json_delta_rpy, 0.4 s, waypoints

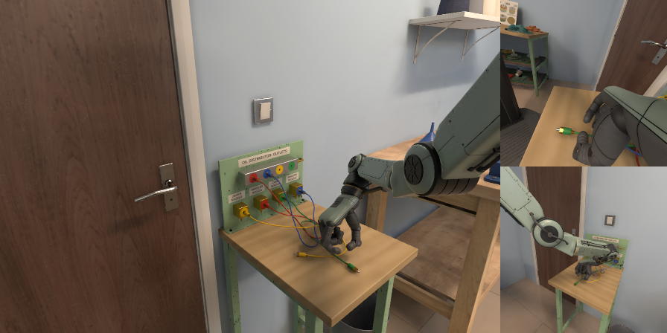R 479 191 32, -33 -18 -93, -48 88 0, 9, tips 22 36 128, 23 77 130, 8 52 89, -13 48 80. Base. Camera -248 296 546, 92 20 -33, 20 -98 -4

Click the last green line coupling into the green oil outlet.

{"arm": {"position": {"x": -24.8, "y": -14.3, "z": -28.3}, "rotation": {"roll": 0.3, "pitch": -0.2, "yaw": -4.2}, "thumb": {"thumb_x": 0.0, "thumb_y": -0.3, "thumb_z": -0.1}, "index": {"index_x": 0.2, "index_y": 0.5, "index_z": 0.0}, "middle": {"middle_x": 0.0, "middle_y": 0.1, "middle_z": 0.2}, "ring": {"ring_x": 0.0, "ring_y": 0.0, "ring_z": -0.1}}}
